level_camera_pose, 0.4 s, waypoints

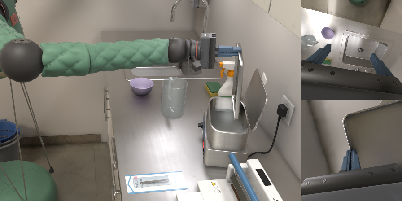R 313 492 1170, 99 -9 -13, 9 100 0, 3. L -95 450 1743, 0 100 0, -16 0 99, 110. Camera 1797, 3 51 86, 100 -5 0
R578623542599491487509600500003 L476612686500600500484500599110

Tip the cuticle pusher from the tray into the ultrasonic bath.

R566626544594468488532595497000
